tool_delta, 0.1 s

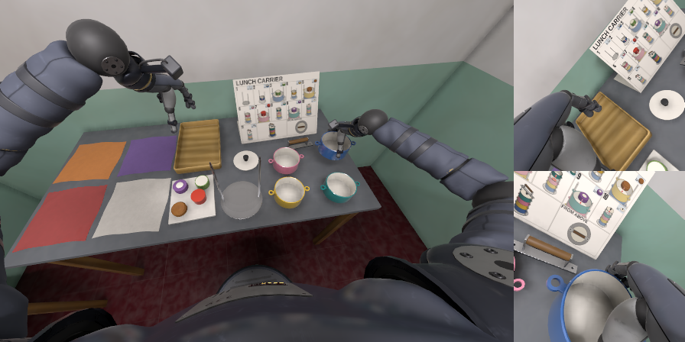R 324 519 513, 0 100 1, 1 -1 100, 96, tips 15 -22 117, 21 113 120, 4 111 122, -12 108 120, -28 107 101. L -211 303 410, 0 100 0, -18 0 -98, 94, tips 15 8 124, 24 -101 126, 6 -102 125, -10 -40 66, -21 -39 60. Base. Head -9 54. Camera 657, 0 81 58, 100 0 0

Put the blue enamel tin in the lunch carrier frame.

R531485464501500497500t498506502i499487504m500496501r501496501l500500500 L490508512500500518493t500497500i500502500m500503500r500501500l500500500 B500500500 E500499
